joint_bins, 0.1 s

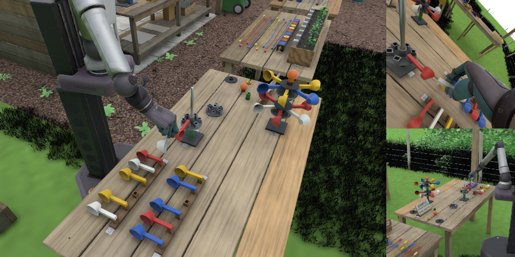R joints 61 32 15 106 51 30 -92, 454 -290 185, 2 5 -100, 100 2 2, 7, tips 15 35 124, 23 56 125, 5 56 125, -10 43 55, -22 42 51. Torso joints 687. Base. Camera 689 -953 827, -15 73 -66, 97 22 2

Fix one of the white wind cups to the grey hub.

122 130 130 124 122 133 128 0 128 128 128 128 128 128 128 128 128 128 128 128 128 128 128 128 128 128 128
